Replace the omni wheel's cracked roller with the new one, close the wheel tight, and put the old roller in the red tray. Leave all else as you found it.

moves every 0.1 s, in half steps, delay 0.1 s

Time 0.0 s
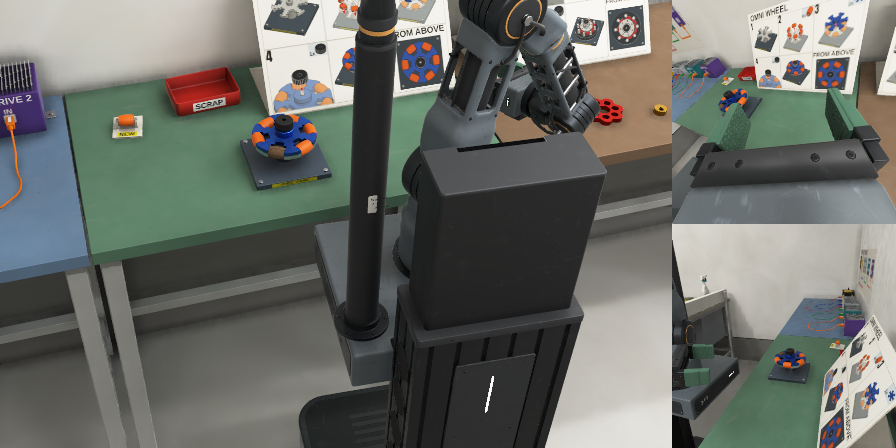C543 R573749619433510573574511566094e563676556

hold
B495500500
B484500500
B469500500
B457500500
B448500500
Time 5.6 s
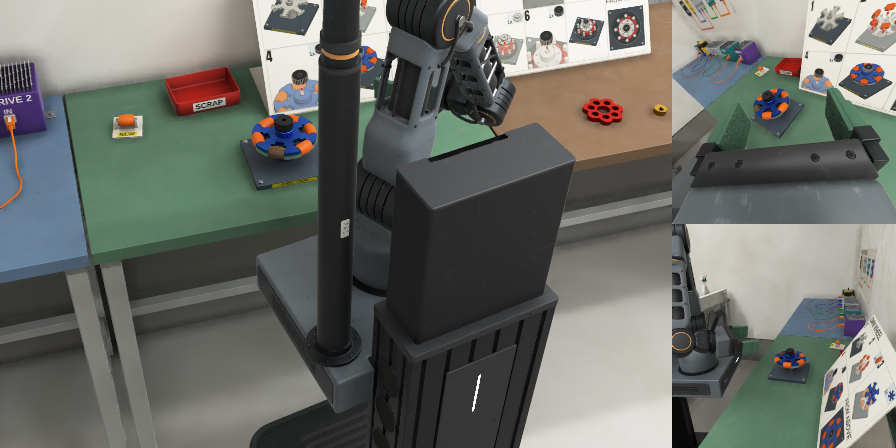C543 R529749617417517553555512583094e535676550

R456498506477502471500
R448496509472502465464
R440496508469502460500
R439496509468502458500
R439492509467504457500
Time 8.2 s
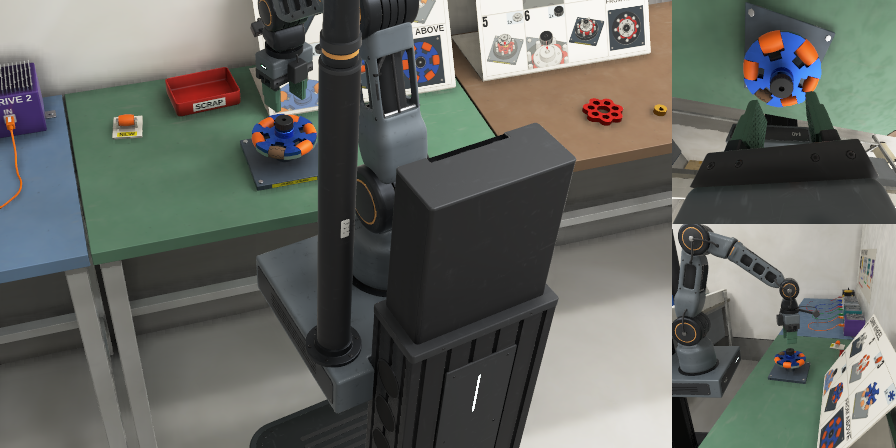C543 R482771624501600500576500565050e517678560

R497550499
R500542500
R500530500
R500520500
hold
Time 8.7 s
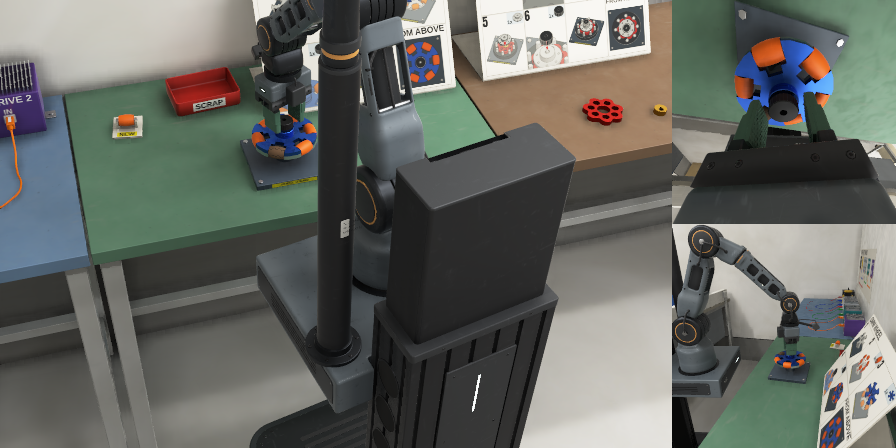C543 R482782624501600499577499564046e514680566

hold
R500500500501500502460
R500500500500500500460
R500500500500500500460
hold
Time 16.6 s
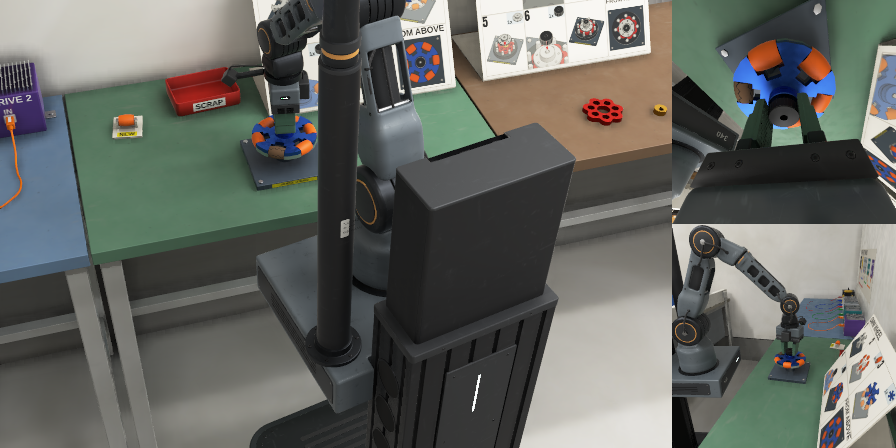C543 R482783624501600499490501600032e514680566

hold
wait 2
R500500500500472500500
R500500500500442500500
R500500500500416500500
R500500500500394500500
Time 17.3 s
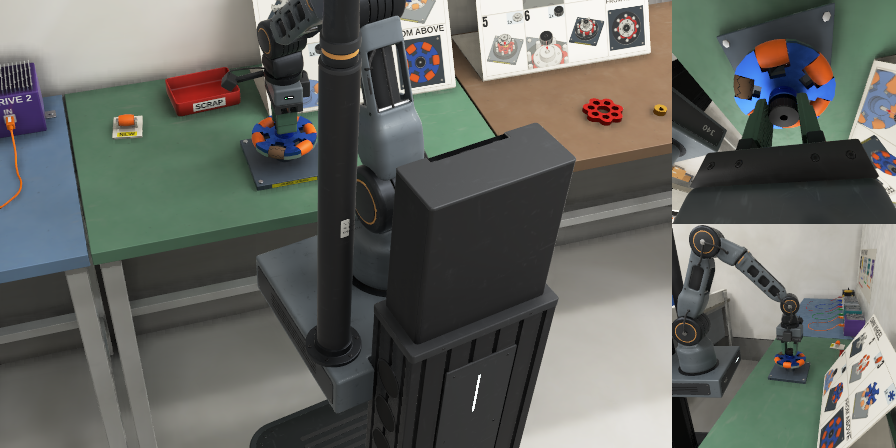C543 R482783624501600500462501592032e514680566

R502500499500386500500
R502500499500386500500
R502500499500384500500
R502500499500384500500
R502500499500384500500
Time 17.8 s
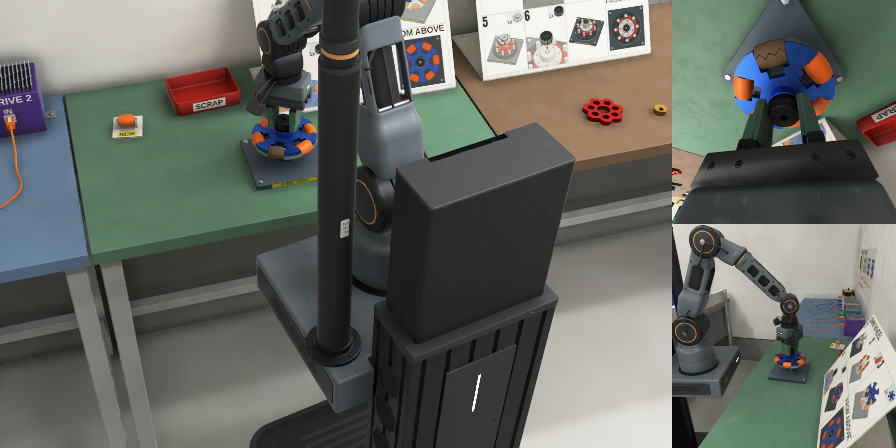C543 R482783624501600500400501509032e514680565

R502500499500382500500
R502500499499382498500
R502500499499384498500
R502500499499384498500
R502500499499382498500
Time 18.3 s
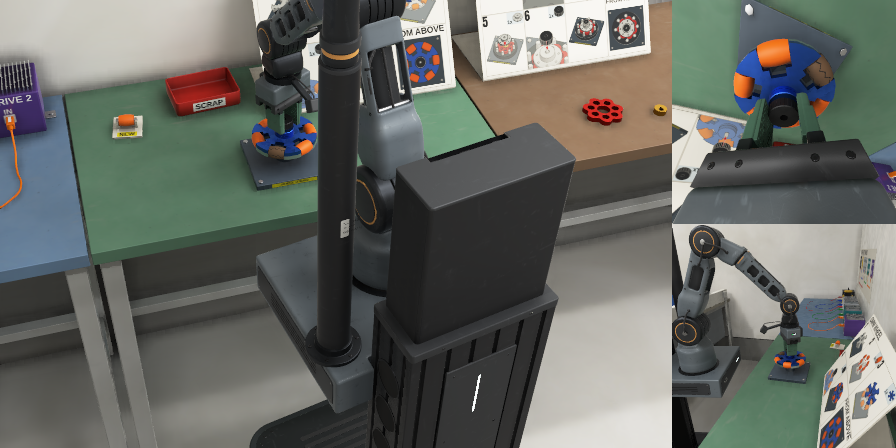C543 R482783624501600500448500414032e514680565

R502500499499384498500
R502500499499384498500
R502500499499384498500
R502500499499384498500
R502500499499384498500
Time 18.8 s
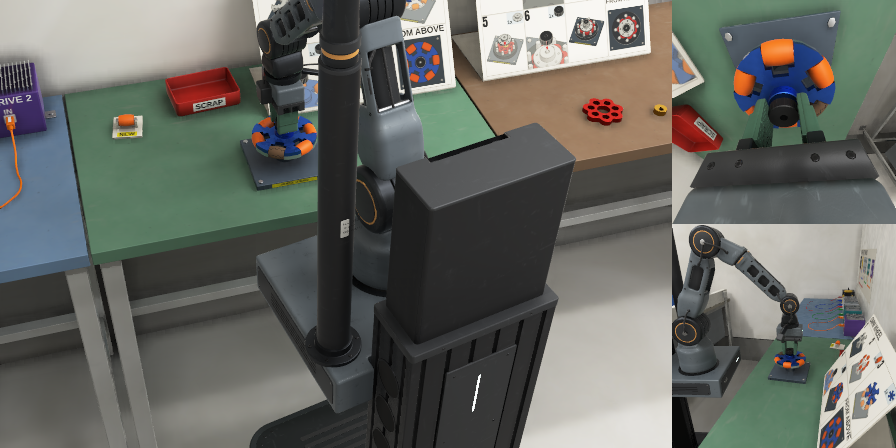C543 R482782624501600500554499416032e514680565

R502500499499384498500
R502500499499384498500
R502500499499386498500
R502500499499408498500
R502500499499432498510
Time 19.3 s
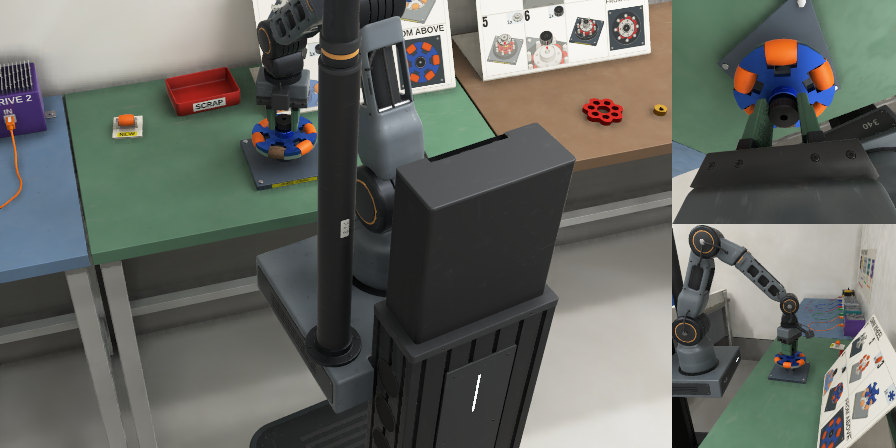C543 R482782624501600500600499508032e514680565

R502500499499462498509
hold
hold
hold
R499498503500500500500
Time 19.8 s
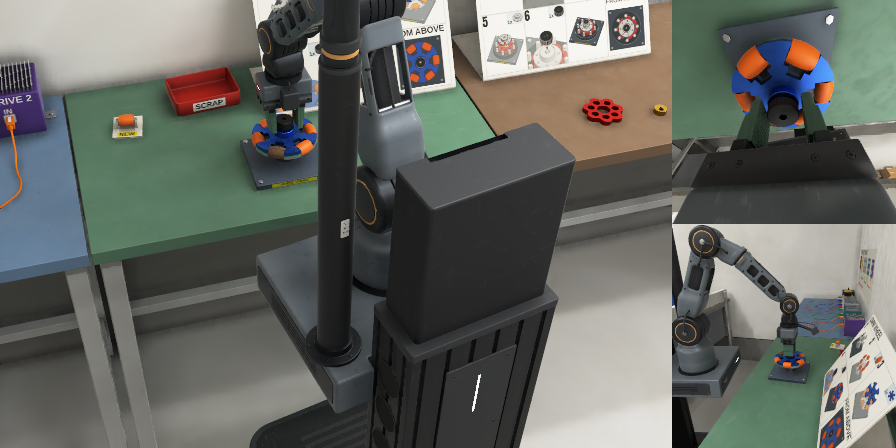C543 R482782623501600499595499531041e514680565

R499498503500504500500
R500500500500526500500
R500502500500554500500
R500500500500584500500
R500500500502606499500
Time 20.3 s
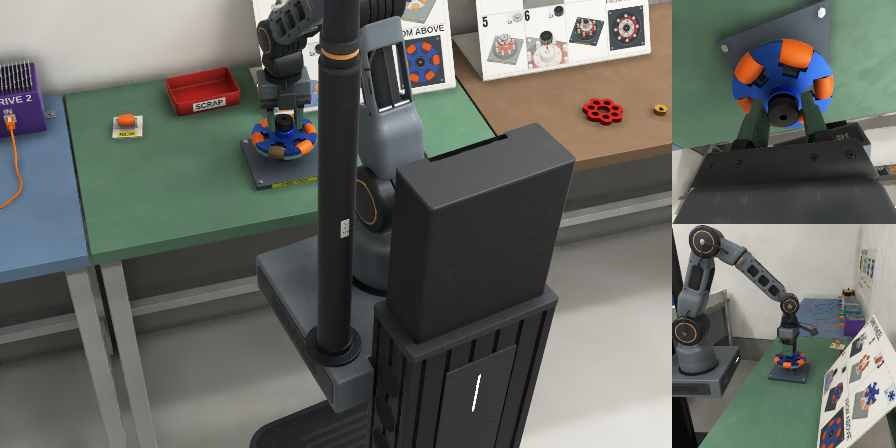C543 R482782624501600499600499502041e514680565

R500500500502614499500
R500500500500616500500
R500500500500616500500
R500500500500616500500
R500500500500616500500
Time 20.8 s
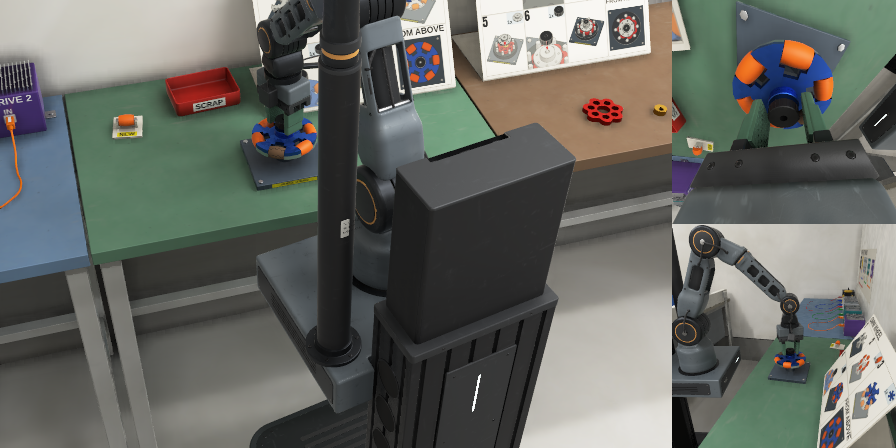C543 R482782624501600499548499412041e514680565

R500500500500616500500
R500500500502616499500
R500500500502616499500
R500498500500616500500
R500500500500616500500
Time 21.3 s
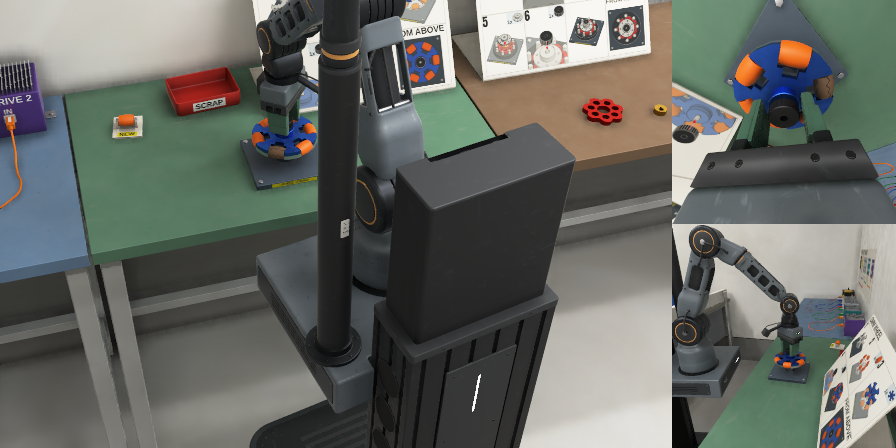C543 R482782624501600500443501418041e514680565

R500500500500616500500
R500500500501616502500
R500500500501616502500
R500500500500616500500
R500500500500618500500
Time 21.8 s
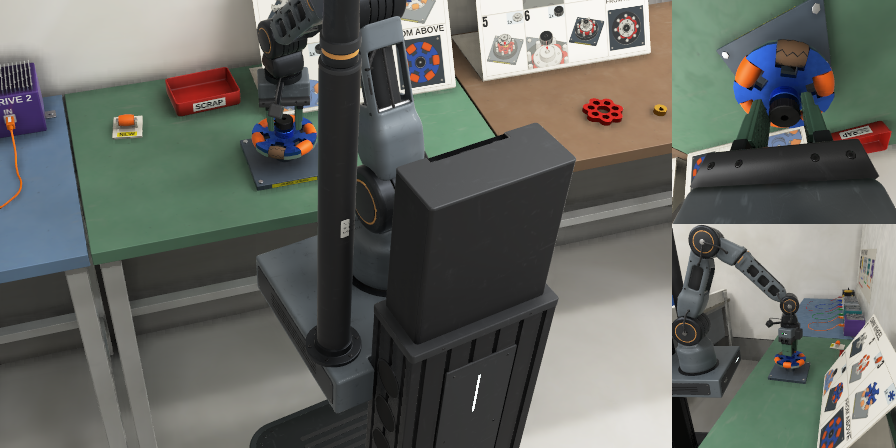C543 R482782624501600500401501515041e514680565

R500500500500616500500
R500500500500616500500
R500500500500612500500
R500500500500594500500
R500500500500568500460
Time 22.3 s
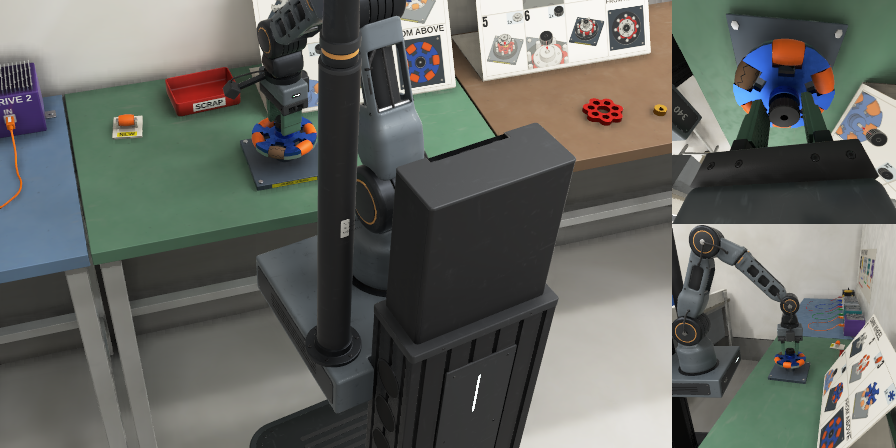C543 R482782624501600499467501594041e514680565

R500500500500538500500
hold
hold
hold
hold
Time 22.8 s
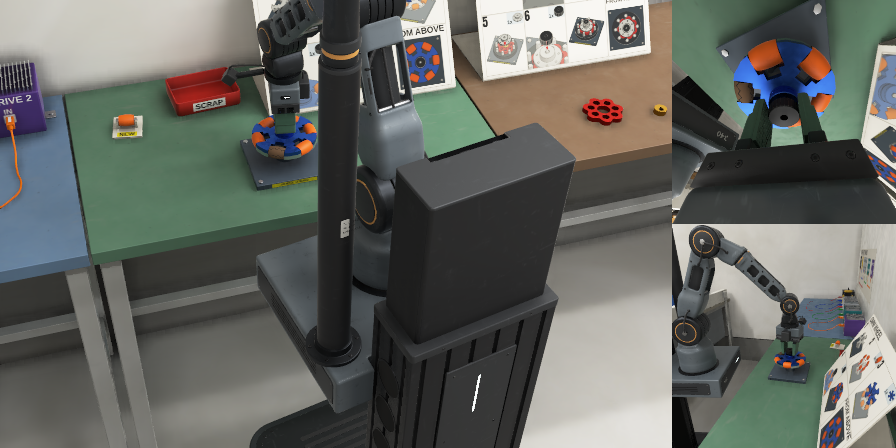C543 R482782624501600499490501600033e514680565

R500500500500496500500
R500500500500474500500
R500500500500446500500
R500500500500416500500
R500500500500394500500
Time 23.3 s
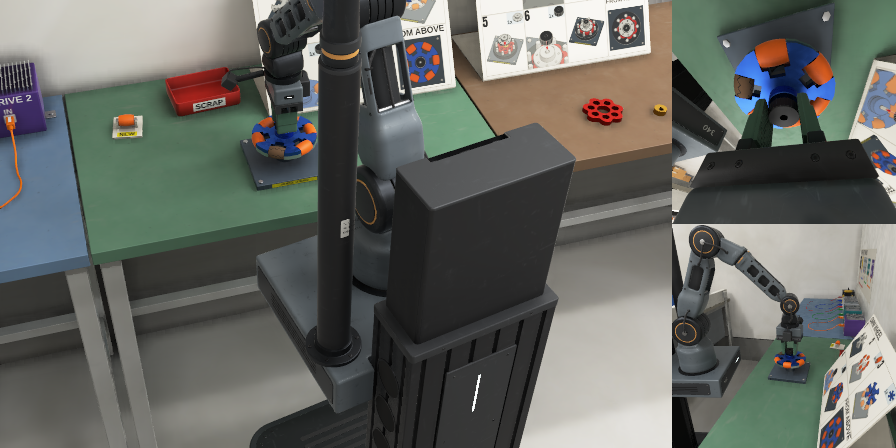C543 R482782624501600500461501592033e514680565

R500500500500386500500
R502500499500386500500
R502500499500386500500
R502500499500382500500
R502500499500384500500
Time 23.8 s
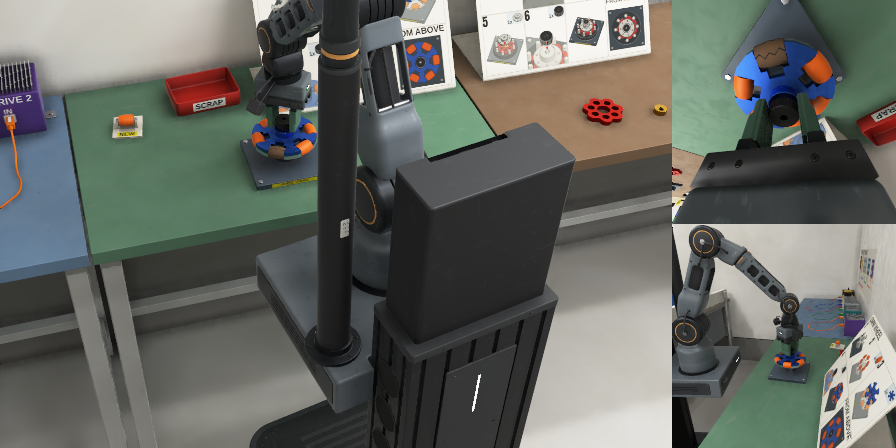C543 R482782624501600500400501508033e514680565

R502500499499386498500
R502500499499384498500
R502500499500384500500
R502500499500384500500
R502500499499384498500
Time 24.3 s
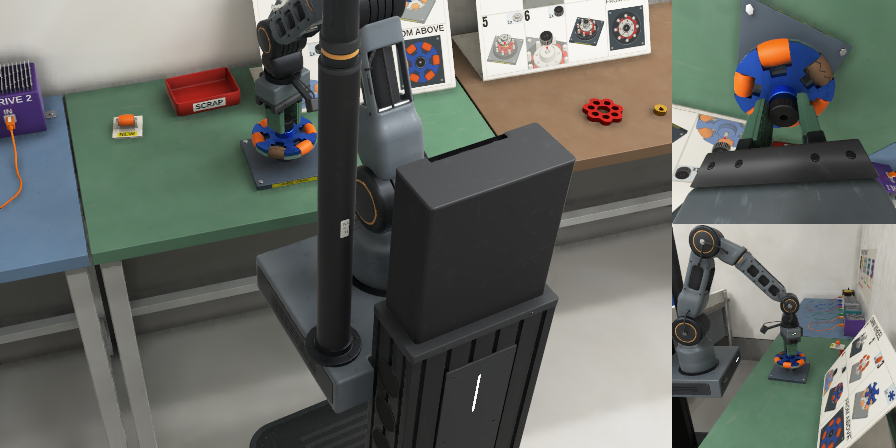C543 R482782624501600500448500415033e514680565

R502500499499384498500
R503500501500384500500
R502500499500384500500
R502500499499384498500
R502500499499384498500
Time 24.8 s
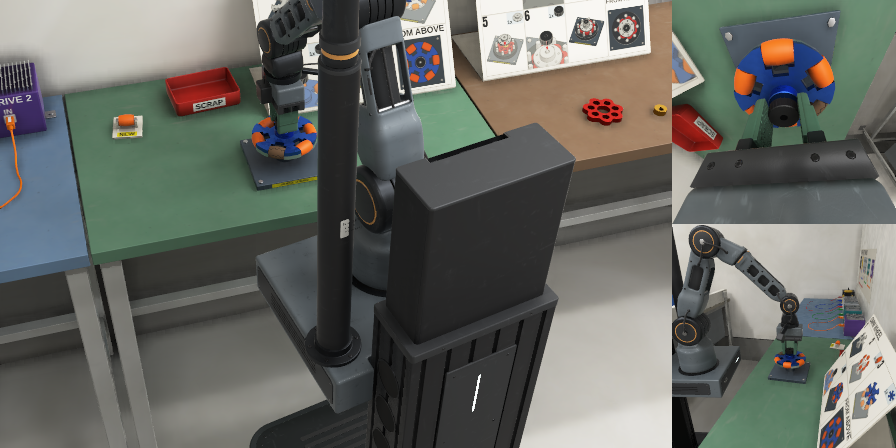C543 R482782624501600500554499416033e514680565

R502500499500384500500
R503500501500384500500
R503500501499388498500
R503500501499406498500
R502500499500432500510
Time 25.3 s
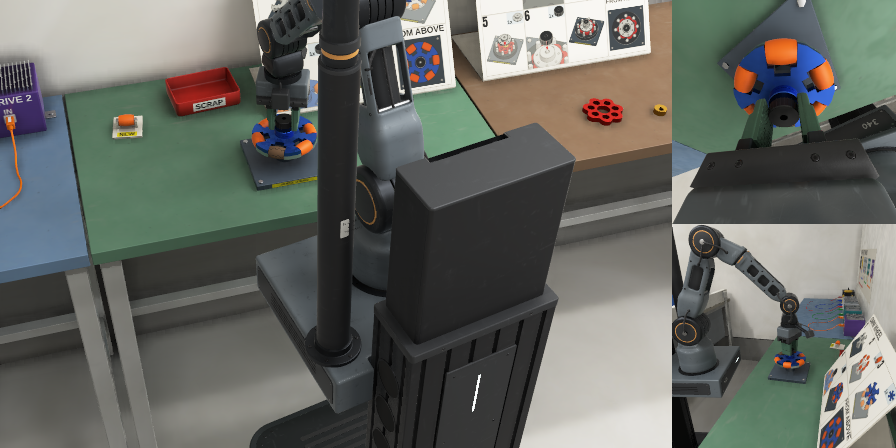C543 R482782624501600500600499508033e514680565

R500500500500462500508
hold
hold
hold
hold
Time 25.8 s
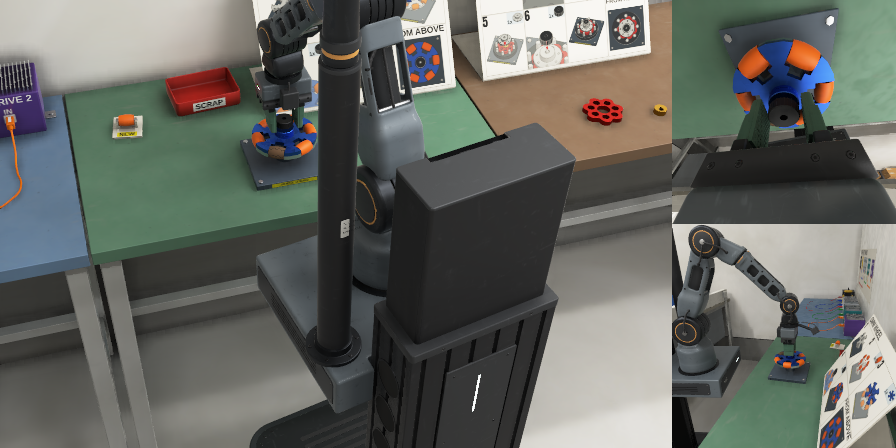C543 R482782624501600499595500531041e514680565

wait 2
R500500500500526500500
R500500500500558500500
R500500500500586500500
R501498502500604500500
R501498502502612499500
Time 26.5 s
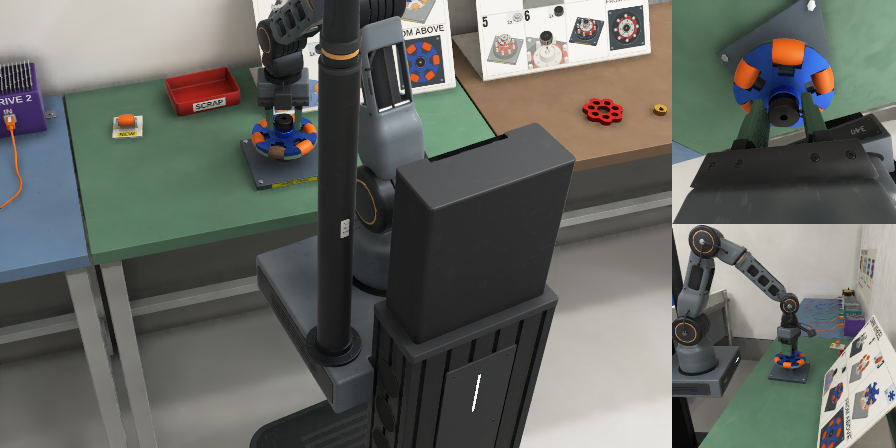C543 R482782624501600499598499482041e514680565

R500500500502616499500
R499500498500618500500
R500500500500616500500
R500500500500614500500
R500500500500616500500
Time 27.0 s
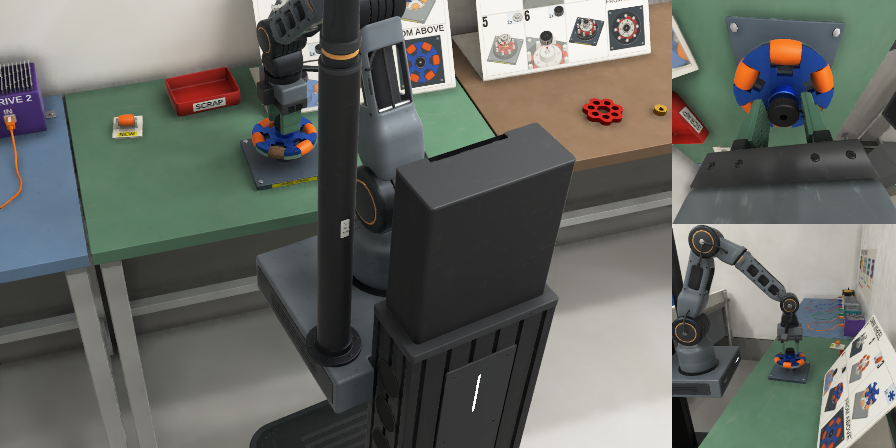C543 R482782624501600500527500404041e514680565

R500500500500616500500
R500500500500616500500
R500500500500618500500
R500500500500616500500
R500500500500614500500
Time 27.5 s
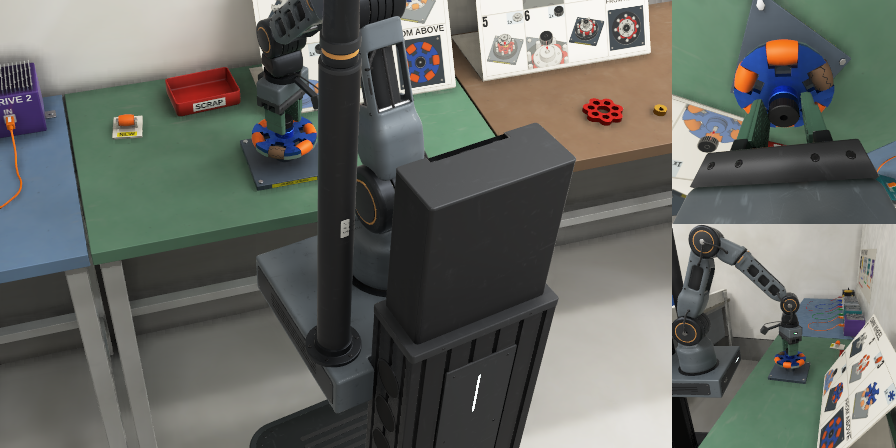C543 R482782624501600499426501433041e514680565

R500500500500614500500
R502500499500616500500
R502500499502618499500
R500500500502616499500
R498500501501616502500
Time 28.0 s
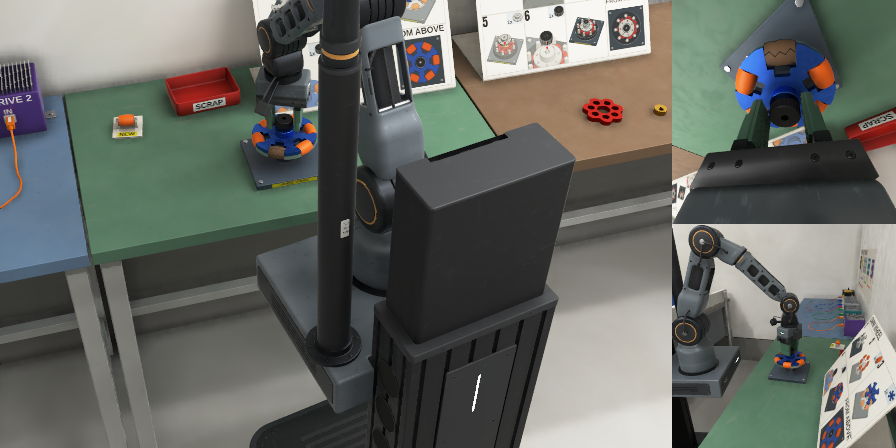C543 R482782623502600500407502537041e514680565

R500500500501616502500
R502500499500612500500
R500500500500592500500
R498500501500568500460
R500500500500536500500
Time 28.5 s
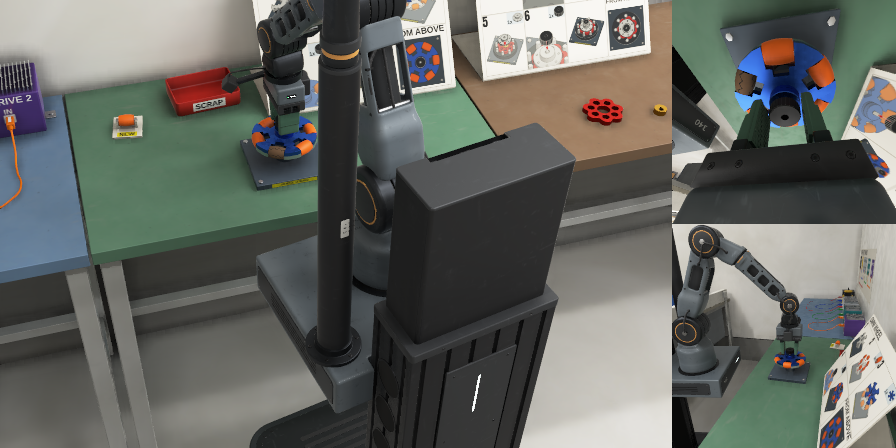C543 R482782624501600500480501598041e514680565

R500500500500512500500
hold
hold
hold
R502500499500496500500
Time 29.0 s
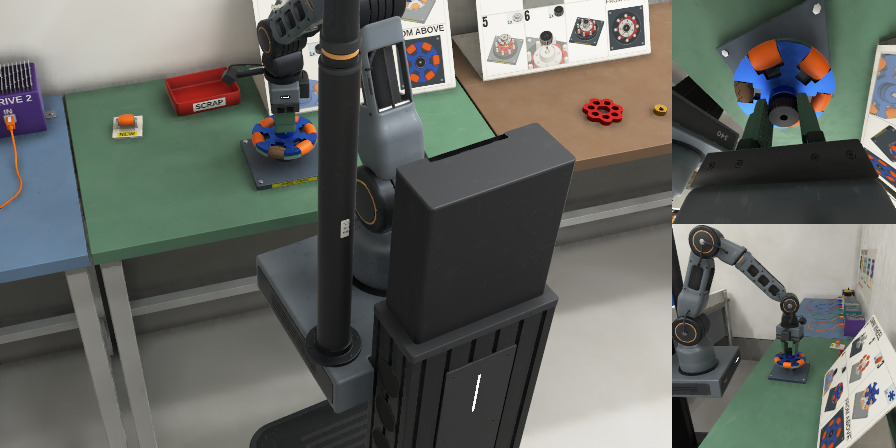C543 R482782624501600500490501600032e514680565

R502500499500472500500
R500500500500444500500
R500500500500416500500
R502500499500396500500
R502500499500388500500
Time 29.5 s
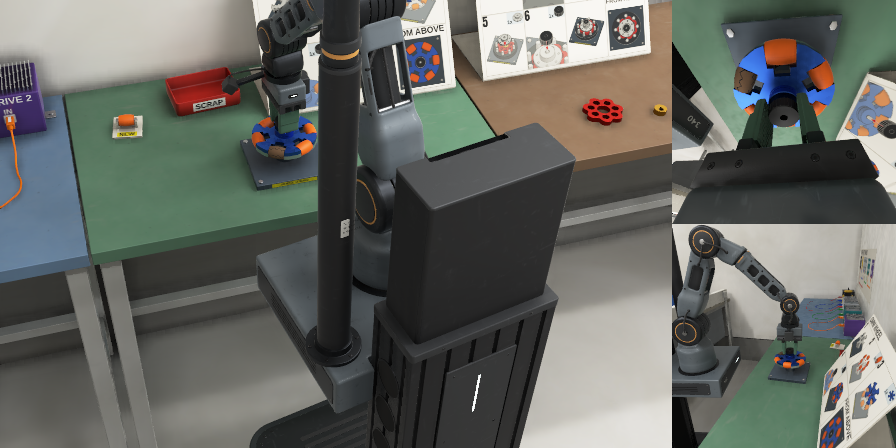C543 R482782624501600500443501582032e514680565

R502500499500384500500
R502500499499384498500
R502500499499384498500
R502500499500384500500
R502500499499382498500
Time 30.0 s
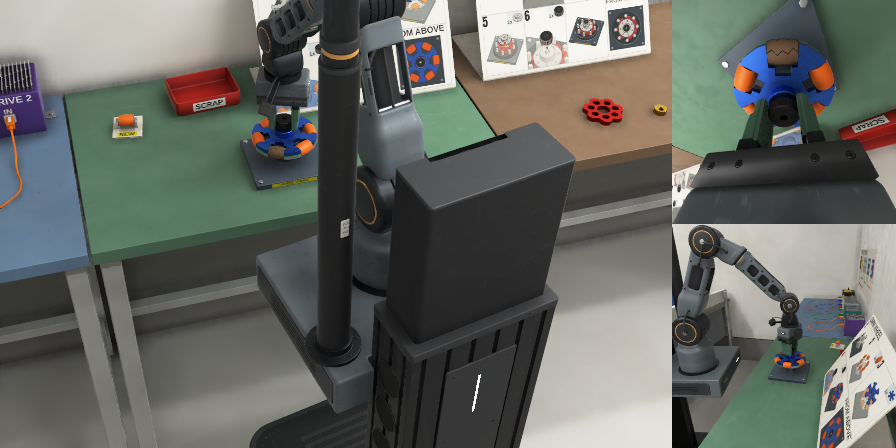C543 R482782624501600500401501486032e514680565

R502500499499384498500
R502500499499386498500
R502500499499382498500
R502500499499382498500
R502500499499384498500
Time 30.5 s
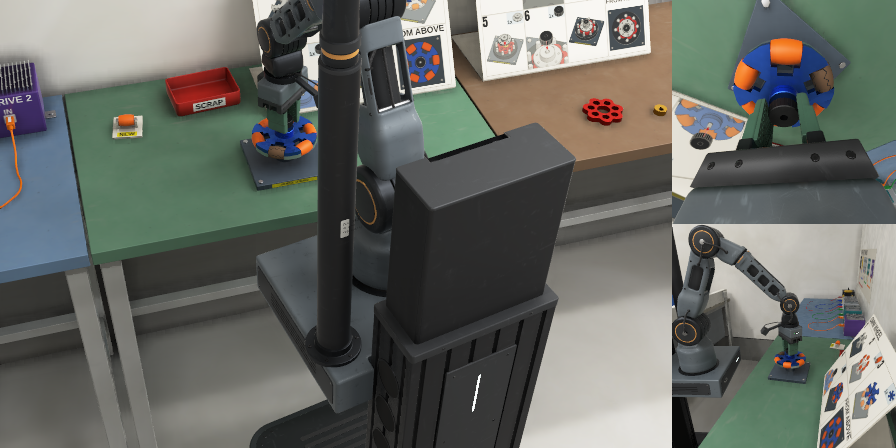C543 R482782624501600500468500405032e514680565

R502500499499384498500
R502500499499384498500
R502500499499382498500
R502500499499384498500
R502500499499384498500
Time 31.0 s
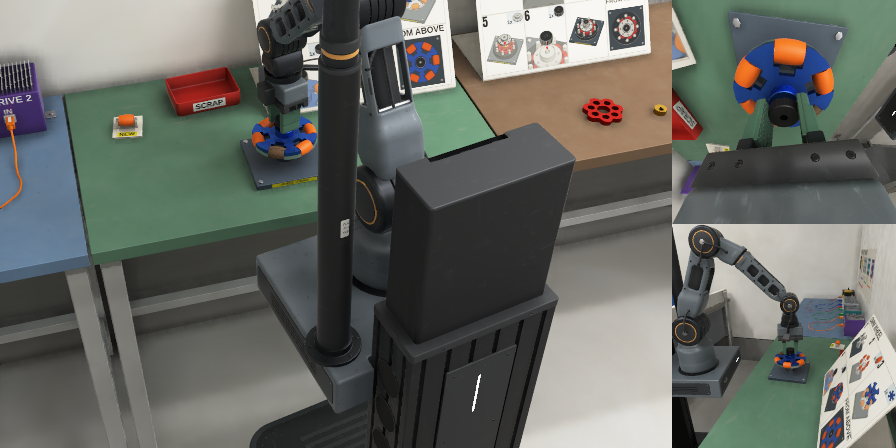C543 R482782624501600500571499430032e514680565

R502500499500382500500
R502500499500388500500
R502500499499406498500
R502500499500430500510
R502500499500462500509
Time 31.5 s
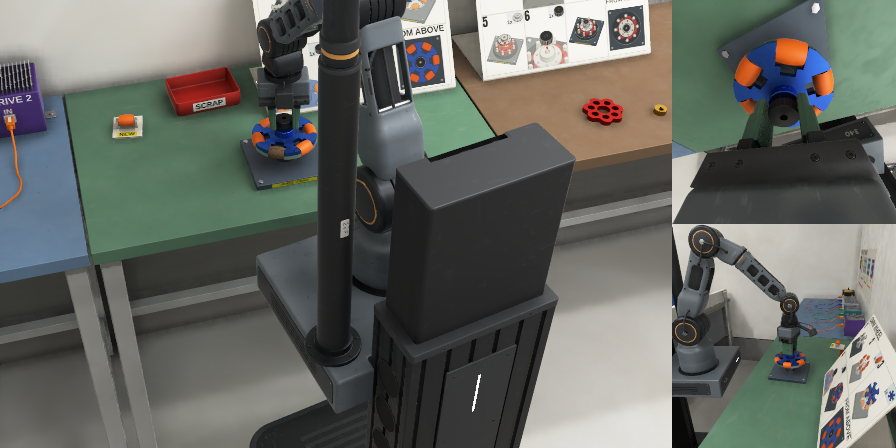C543 R482782624500600499598500521032e514679565

hold
hold
hold
hold
R498498501500504500500
R498500501500526500500
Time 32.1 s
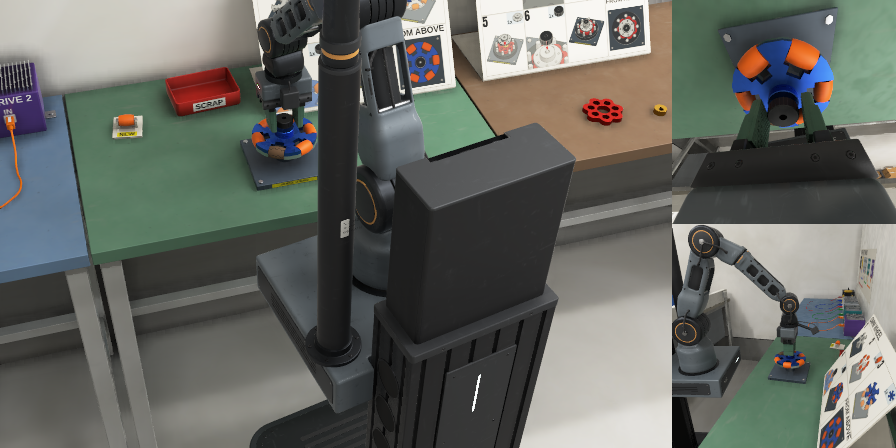C543 R482782623501600499595500531041e514679565

R500500500500554500500
R500500500502584499500
R500500500502606499500
R500500500500614500500
R501500502500616500500
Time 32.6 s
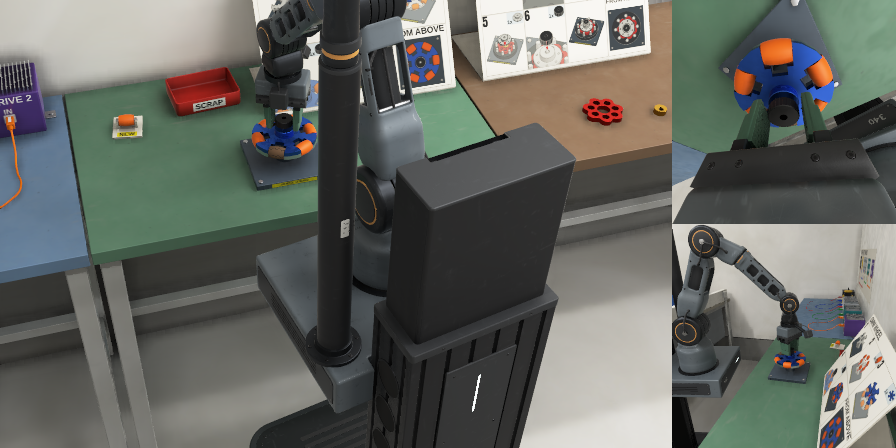C543 R482782623501600500592499461041e514679565

R501500502500616500500
R500500500500614500500
R500500500500616500500
R500500500500616500500
R500500500500616500500
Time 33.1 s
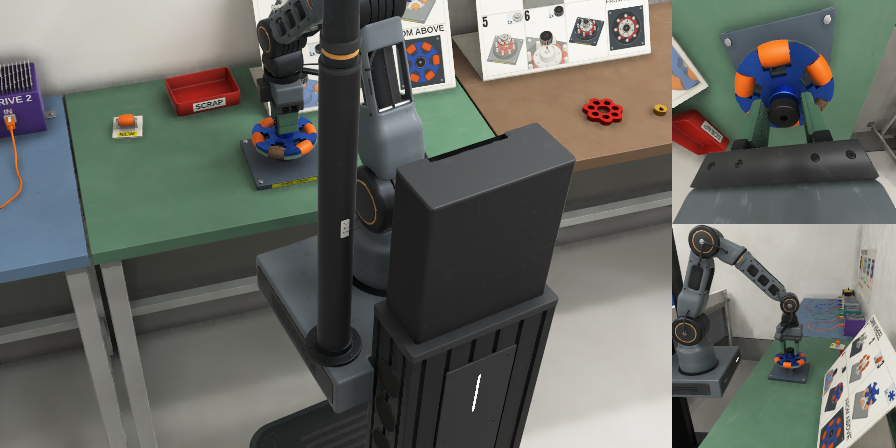C543 R482782624501600500505500400041e514680565

R500500500500616500500
R500500500500616500500
R500500500500616500500
R500500500500616500500
R500500500500616500500
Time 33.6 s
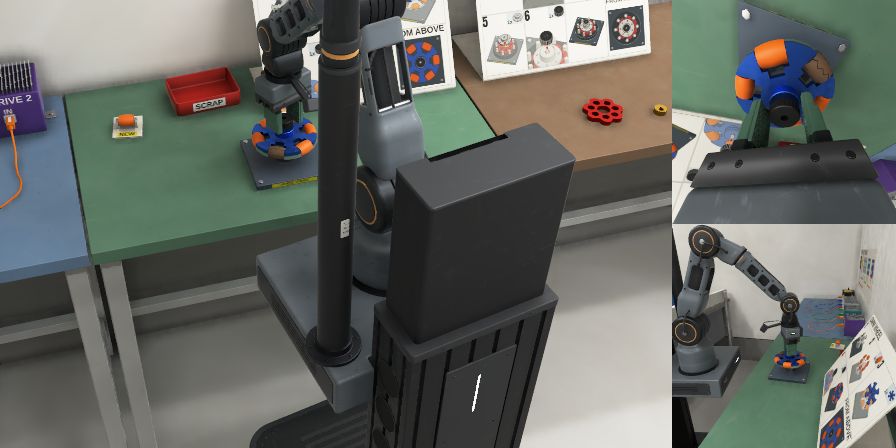C543 R482782624501600499413501451041e514680565

R500500500502616499500
R500500500502616499500
R500500500500616500500
R500500500500616500500
R500500500500616500500
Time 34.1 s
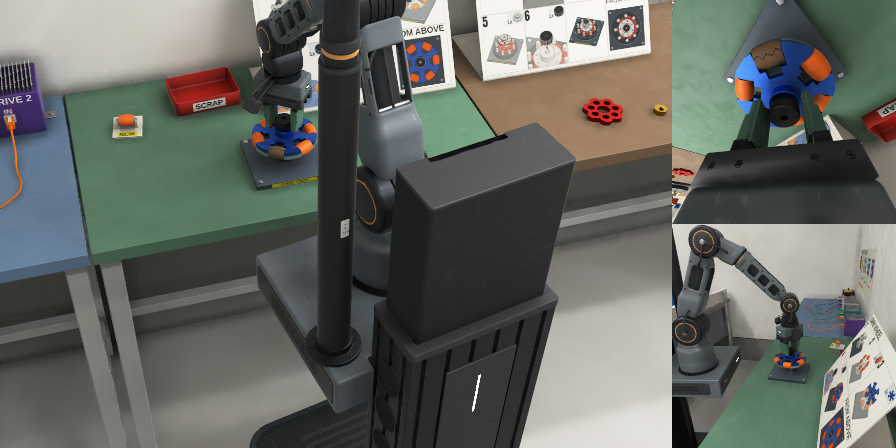C543 R482782624501600499418501557041e514680565

R500500500501612502500
R500500500501594502500
R500498500500570500460
R500498500500536500500
R500500500500512500500
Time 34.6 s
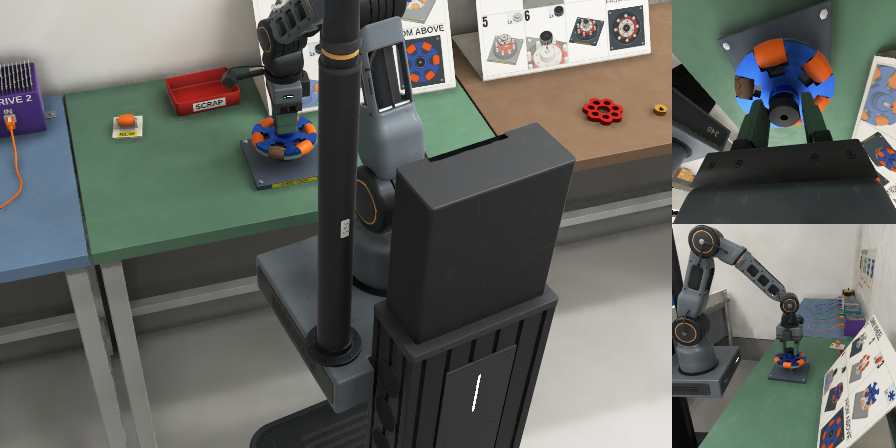C543 R482782624501600499488501599041e514679565

hold
hold
hold
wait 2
R500500500500472500500
R500500500500442500500
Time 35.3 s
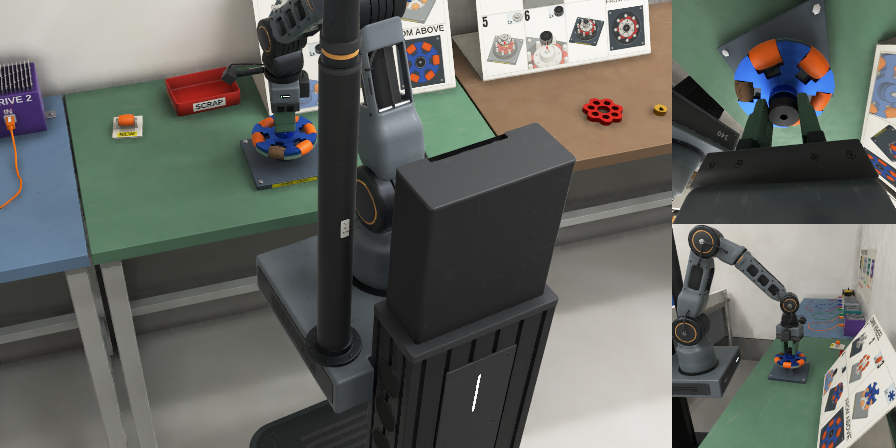C543 R482782624501600499487501599033e514679565

R500500500500416500500
R500500500500394500500
R502500499500386500500
R502500499500384500500
R502498499500384500500
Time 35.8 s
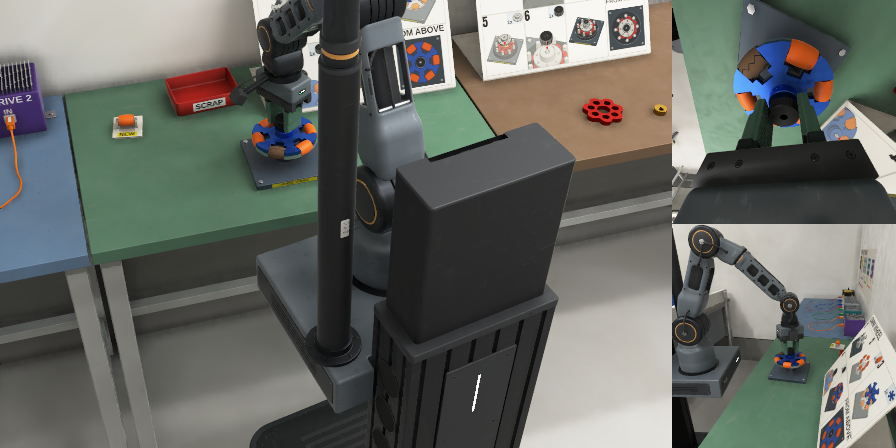C543 R482782624501600500414501551033e514679565

R502498499500384500500
R502498499500384500500
R502498499500384500500
R502498499500384500500
R502498499500386500500
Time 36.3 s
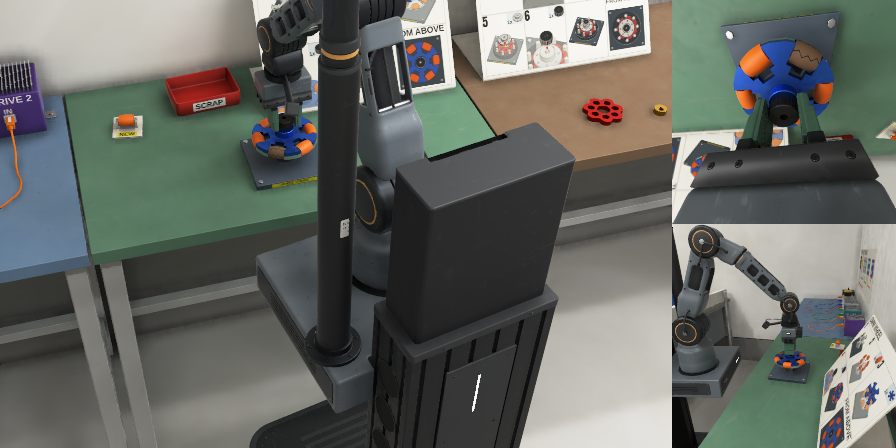C543 R482782624501600500417500445033e514679565

R502496499500384500500
R502496499499382498500
R502496499500382500500
R502496499500384500500
R502496499499384498500
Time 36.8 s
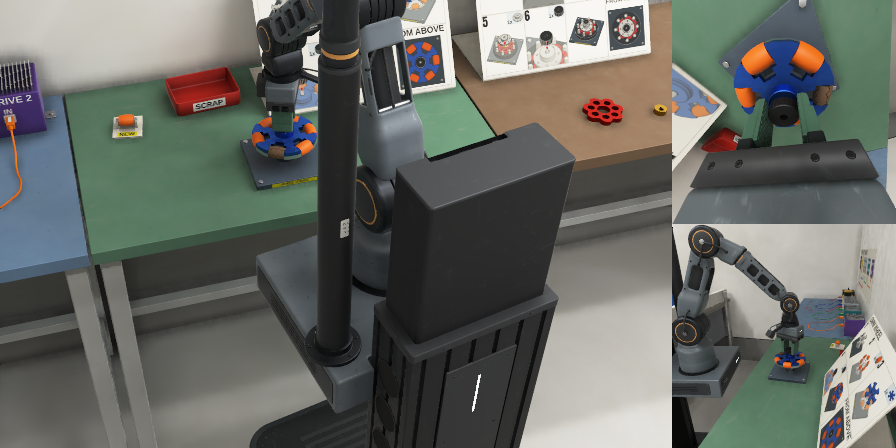C543 R482782624501600500513500401033e514679565

R502496499500386500500
R502496499500384500500
R502494499499384498500
R502494499500384500500
R502494499500388500500
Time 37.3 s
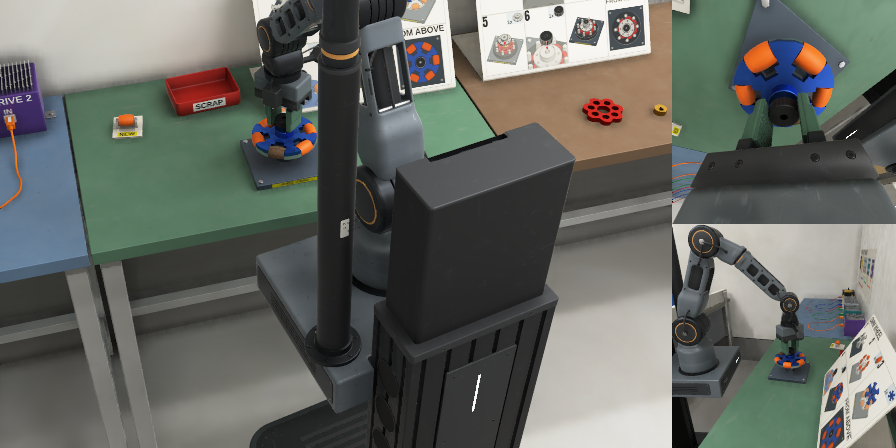C543 R482782624501600500595499467033e514679565

R502494499499408498500
R500498500500432500500
R500500500500462500500
hold
hold
